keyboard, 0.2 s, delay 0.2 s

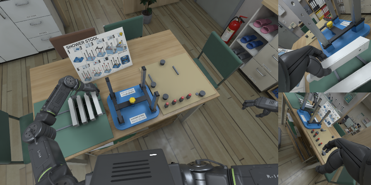R 555 641 241, 0 100 0, -74 1 67, 52, tips 12 7 104, 20 72 106, 5 72 105, -9 34 56, -18 32 50. L -282 843 422, 4 99 -10, -92 0 -38, 22, tips 13 -21 105, 20 -55 105, 5 -55 106, -8 -34 51, -18 -33 46. Base. Camera 1683, 2 88 47, 100 -2 0

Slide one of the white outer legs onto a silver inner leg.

R> x1 L> d10 r46 s12 i8 q1 j1 x15 ring 0 -1 -2
